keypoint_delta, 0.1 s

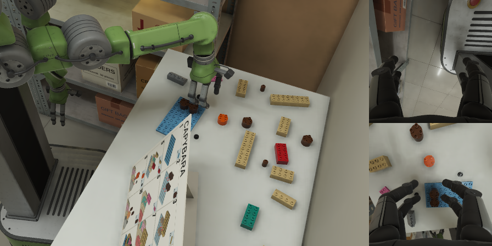R 124 927 828, 14 99 -5, -49 3 -87, 48, tips 18 -32 147, 18 32 146, -18 31 146, -18 -31 146. L -425 1331 1091, -6 99 13, -10 13 -99, 126, tips 18 74 147, 18 -74 147, -18 -74 147, -18 74 147. Base. Camera 1815, 5 79 61, 100 -6 0

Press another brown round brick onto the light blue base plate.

R544500487499500497503500505t500500500i500500500m500501500r500500500 L501500500499500500499500500
